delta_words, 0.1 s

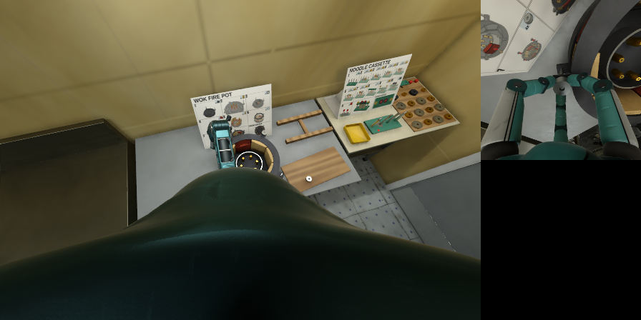R -106 780 444, 0 100 0, 42 0 -91, 22, tips 0 -18 150, 18 10 151, -16 9 151. Base. Camera 911, 0 91 41, 100 0 0

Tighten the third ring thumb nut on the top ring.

R right 1 near 1 cw 3 close 15t500524486i467481475m532482475 B500500500
